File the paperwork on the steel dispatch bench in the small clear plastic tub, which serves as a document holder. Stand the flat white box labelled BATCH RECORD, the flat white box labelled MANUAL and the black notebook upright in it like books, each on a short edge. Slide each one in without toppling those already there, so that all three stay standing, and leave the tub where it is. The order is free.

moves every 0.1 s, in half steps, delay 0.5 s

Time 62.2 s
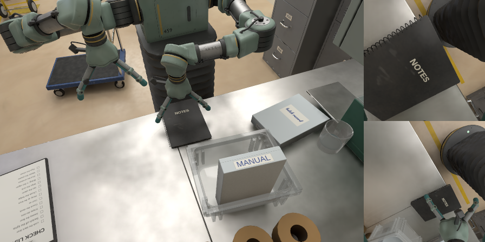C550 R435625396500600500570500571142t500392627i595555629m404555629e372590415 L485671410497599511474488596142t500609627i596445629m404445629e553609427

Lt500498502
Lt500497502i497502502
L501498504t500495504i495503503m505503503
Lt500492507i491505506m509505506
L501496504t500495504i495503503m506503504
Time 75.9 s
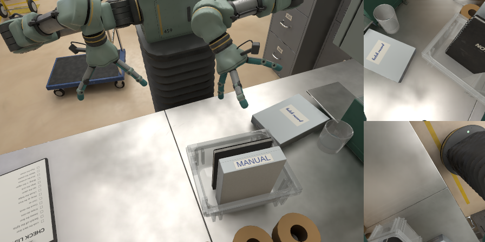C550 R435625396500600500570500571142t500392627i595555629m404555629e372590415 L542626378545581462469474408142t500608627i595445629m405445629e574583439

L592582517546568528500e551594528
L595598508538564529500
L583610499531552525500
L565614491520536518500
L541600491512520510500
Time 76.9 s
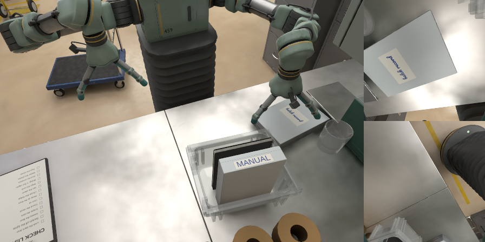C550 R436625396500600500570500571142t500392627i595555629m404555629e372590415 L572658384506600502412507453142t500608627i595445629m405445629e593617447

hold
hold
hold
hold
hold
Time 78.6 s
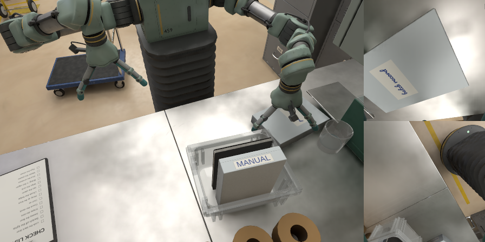C550 R435625396500600500570500571142t500392627i595555629m404555629e372590415 L573666384506600503411506454142t500608627i595445629m405445629e592625447

Lt500489507i490506508m499500500
L501502504t500490506i500499499m499499499
Lt500492503
L500500504t500499500i494502503m505502503
L500496504i487507508m512506507
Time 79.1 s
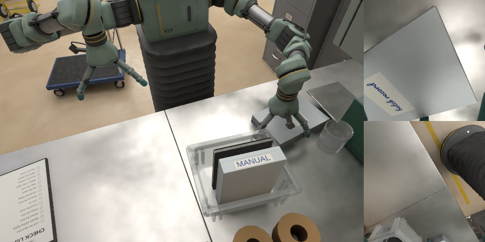C550 R436625396500600500570500571142t500392627i595555629m404555629e372590415 L573674384506600502411506454142t500594640i584452637m416451637e591630448

L500492504t500494501i477513511m522512511
Lt500483504i466519512m532518513
L499494503t500482504i465518511m533517512
Li466515510m533514511
L498496501t500494501i466512509
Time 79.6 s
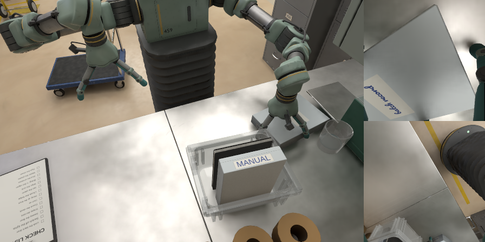C550 R436625396500600500570500571142t500392627i595555629m404555629e372590415 L573675384506600502411506454142t500582646i583452638m414451636e591631448

L498494501
R501498502 Li466510509
L496490501
L492488501
L485484501m533509510
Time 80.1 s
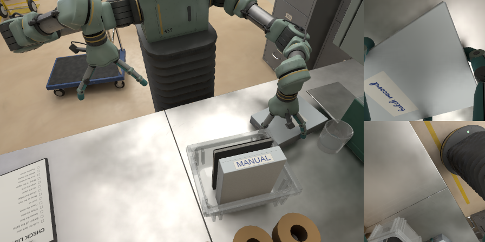C550 R436625396500600500570500571142t500392627i595555629m404555629e372590415 L573674384506600502411506454142t500569649i580463642m418461640e591630448

L482480502
L484474502
L488466502i466509509
L494460502
L497458503
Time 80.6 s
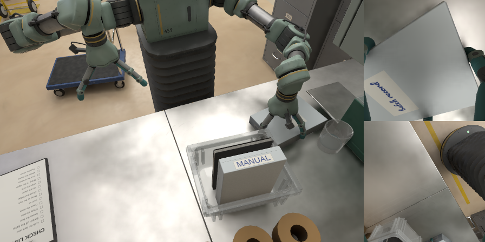C550 R436625396500600500570500571142t500392627i595555629m404555629e372590415 L572674384505600502411506454142t500570649i579463642m418461640e591629448

L499468503
Lm533508510
L501490504502500499500
Li467508509
Lt500493501
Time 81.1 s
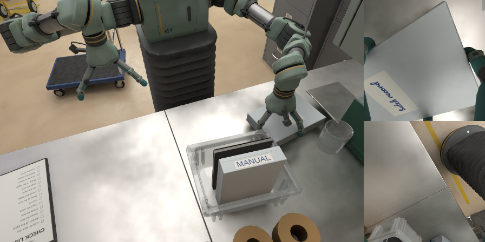C550 R436625396500600500570500571142t500392627i595555629m404555629e372590415 L569669383505600502411506454142t500570649i579463642m418461640e591625446

hold
L499490503498500501500i466508509
L497480503494498502500
L494460502487494505500
L490438502479488508500
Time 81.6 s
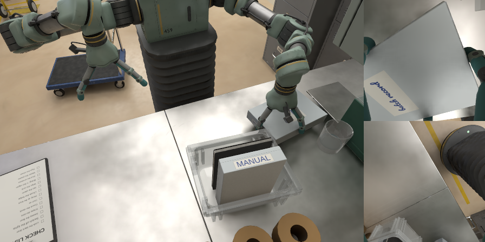C550 R436625396500600500570500571142t500392627i595555629m404555629e372590415 L569666383505600503411506454142t500570649i579463642m418461640e591623446

L482410502468480512500
L473382501459474515500
L466362500449468519500e531474527
L459350492444464521500e522476520
L451352484441462524500m533507510e512478510
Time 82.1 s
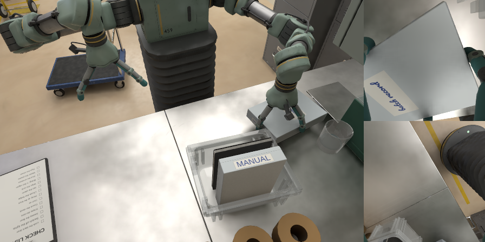C550 R436625396500600500570500571142t500392627i595555629m404555629e372590415 L568662383503600497412501452142t500570649i579463642m418461640e593622448

L446354475437458525500
L441360468435458526500
L437368462436458528500
L432378455434458529500i466508509m534508510
L430388449435458531500e452516456
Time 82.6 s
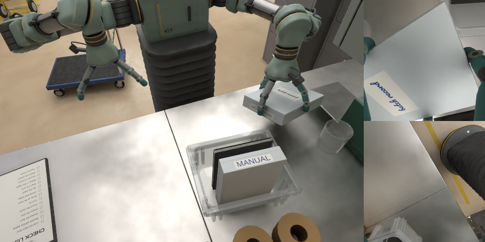C550 R436625396500600500570500571142t500392627i595555629m404555629e372590415 L562637381495593465426473439142t500569649i579463642m418461640e599616452

L428400443433458531500
L426414438433458533500
L425430436433458533500i466508509m534507510
L426448433435460532500
L430470432437462532500
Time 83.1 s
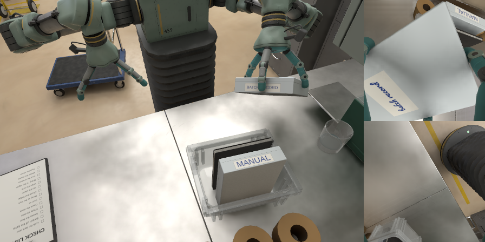C550 R436625396500600500570500571142t500392627i595555629m404555629e372590415 L549611371496568427453434441142t500569649i579463642m418461640e595613449

L435496432443464530500
L445522437450468525500
L459544447460476519500i465508509
L475550460471484513500
L488544474481490507500i465507509
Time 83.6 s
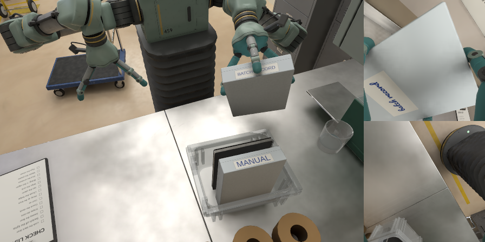C550 R435625396500600500570500571142t500392627i595555629m404555629e372590415 L535598357509531406484407467142t500569649i579462642m418460640e579622438

L495530487
L499514496494498502500
L500504500
Lt500495501
hold
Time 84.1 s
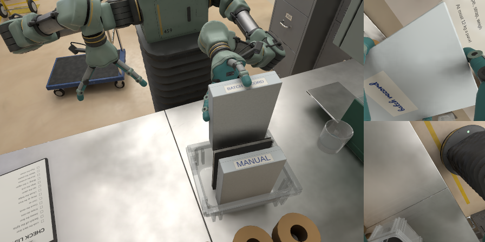C550 R435625396500600500570500571142t500392627i595555629m404555629e372590415 L527605346522509403501400491142t500569649i579462642m418460640e566635434

hold
hold
hold
hold
L504494505
Li465507509
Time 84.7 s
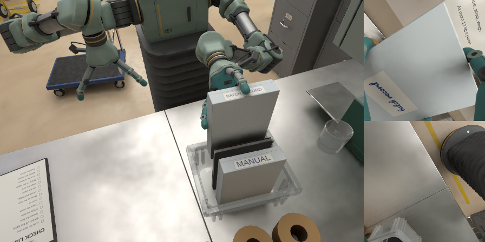C550 R435625396500600500570500571142t500392627i595555629m404555629e372590415 L527607345523507403502400493142t500569649i579462642m418460640e566636435

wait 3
L504506494498500501500
L506516487
L508538486
L506554493498500501500
L504574499
L501584502
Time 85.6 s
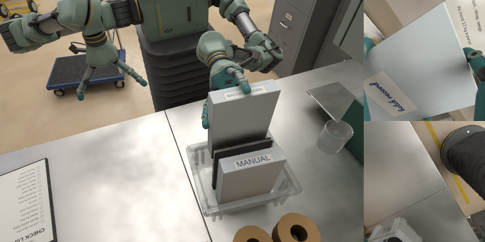C550 R435625396500600500570500571142t500392627i595555629m404555629e372590415 L527607345523507403502400493142t500568649i579462642m418460640e566636435

L501590504
L501590504
L501582504
L501570504
L500554504i465507509
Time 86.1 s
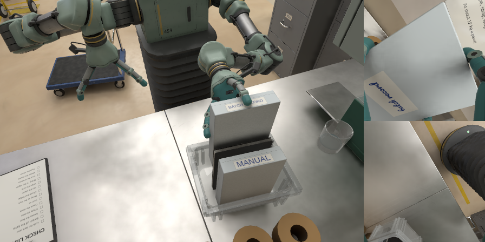C550 R435625396500600500570500571142t500392627i595555629m404555629e372590415 L528617342523506403502400494142t500568649i579462642m418460640e567642437

L500542504
L500530504
L501524504t500496501i476510508m523510509
Lt500499500i491502504m508502504
L503502503t500501500i500499500m500499500
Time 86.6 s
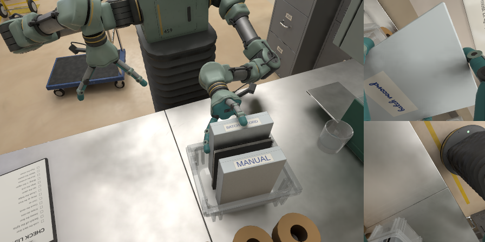C550 R435625396500600500570500571142t500392627i595555629m404555629e372590415 L528634342523506403502400495142t500568649i579462642m418460640e568650442

Lt500502501i501498499m499498499
L501494504t500503501i502498498m499498498
Lt500504500i502498498m498498498
Lt500524488i511489491m489489491
Lt500534479i516485486m487487489
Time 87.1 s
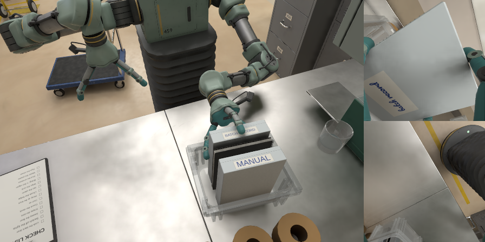C550 R435625396500600500570500571142t500392627i595555629m404555629e372590415 L528640342523506403502400495142t500569649i581462641m416460639e568653443

Lt500531480i512486489m491489492
Li505493495m498495497
Lt500507495i500497499
Lt500502498m502500501
hold
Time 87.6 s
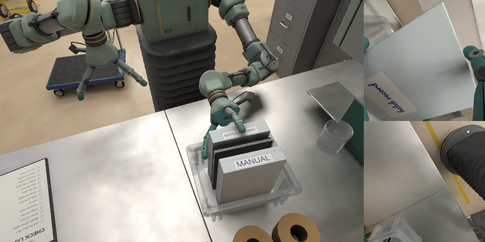C550 R435625396500600500570500571142t500392627i595555629m404555629e372590415 L528639342523506403502400495142t500584645i588455636m409453633e568652443

L501498502
Lt500501499
Lm499499499
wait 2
L501486504
L501470504
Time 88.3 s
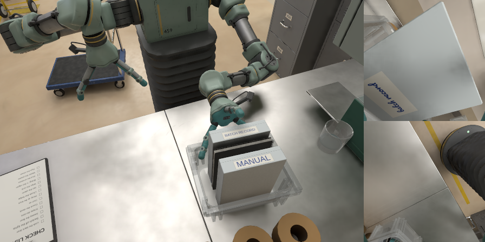C550 R435625396500600500570500571142t500392627i595555629m404555629e372590415 L528640342523506403502400495142t500609627i595445629m405445629e568652443

L500440511
L498412522503500501500
L490392548507500502500
L486384571514500503500
L481384588523500504500
L481392592528500507500
L484404583530500506500
L487420569527498505500
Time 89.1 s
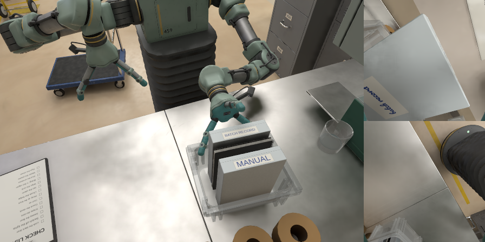C550 R435625396500600500570500571142t500392627i595555629m404555629e372590415 L528631344523506403503400494142t500609627i595445629m404445629e568649440

L492440548522498502500
L495460534516498503500
L499476520
hold
hold
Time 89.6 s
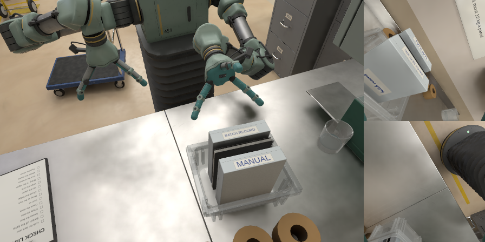C550 R435625396500600500570500571142t500392627i595555629m404555629e372590415 L524611359522523405506403478142t500609627i595445629m404445629e556644434

L501496504500500500500
L501498504
hold
hold
hold
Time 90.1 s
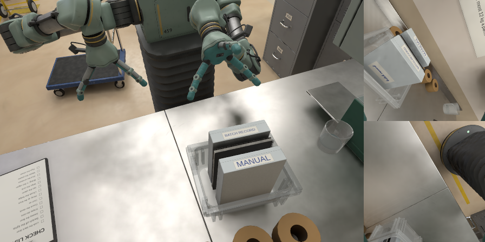C550 R435625396500600500570500571142t500392627i595555629m404555629e373590415 L523605364522531408508405470142t500609627i595445629m404445629e548643432

hold
hold
hold
hold
hold
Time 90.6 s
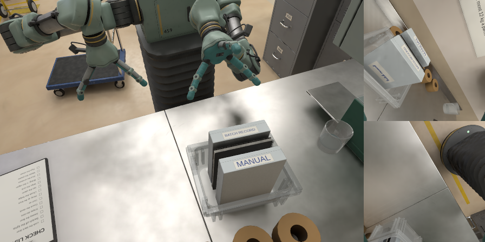C550 R435625396500600500570500571142t500392627i595555629m404555629e372590415 L523605364522531408508405470142t500609627i595445629m404445629e548643432

hold
hold
hold
hold
hold
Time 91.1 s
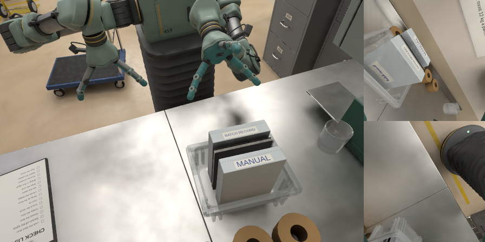C550 R435625396500600500570500571142t500392627i595555629m404555629e372590415 L523605364522531408508405470142t500609627i595445629m404445629e548643432

done
